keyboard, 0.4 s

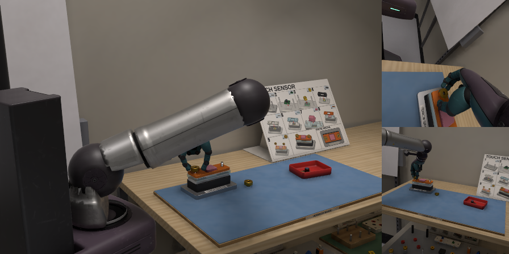R 9 469 1264, 0 100 1, -99 0 16, 31, tips 15 23 124, 24 69 125, 7 70 126, -10 40 66, -22 39 60. Base. Camera 571, 0 26 96, 100 1 0

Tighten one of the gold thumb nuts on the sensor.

> a1 q24
